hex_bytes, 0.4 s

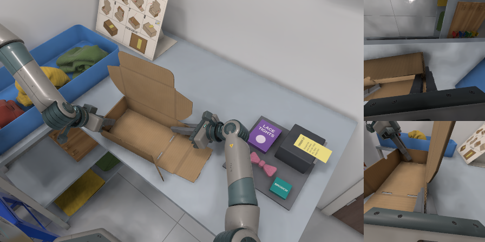R -46 809 560, -76 49 43, 51 4 86, 3. L -297 792 586, 28 82 50, -86 -1 50, 8. Base. Camera 828, -2 81 59, 100 3 0

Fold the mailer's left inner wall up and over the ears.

8EC7E76547F87707C4CEB8107FD81D800800800FFF800800800
